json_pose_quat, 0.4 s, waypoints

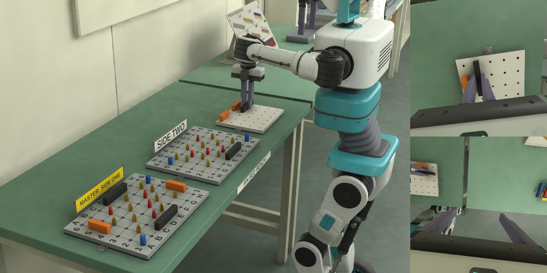R 360 -423 279, 0 0 -100, 0 -100 0, 128. L 475 -80 17, 0 0 -100, -100 -5 0, 15. Base. Camera -422 1834 856, 45 -79 -42, -87 -50 -1
{"right": {"position": [0.360, -0.423, 0.279], "rotation": [0.000, -1.000, 0.001, 0.000], "gripper": 0.128}, "left": {"position": [0.475, -0.080, 0.017], "rotation": [0.000, 0.726, -0.688, 0.000], "gripper": 0.015}, "base": [0.000, 0.000, 0.000]}

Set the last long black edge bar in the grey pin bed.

{"left": {"position": [0.476, -0.071, 0.056], "gripper": 0.000}}
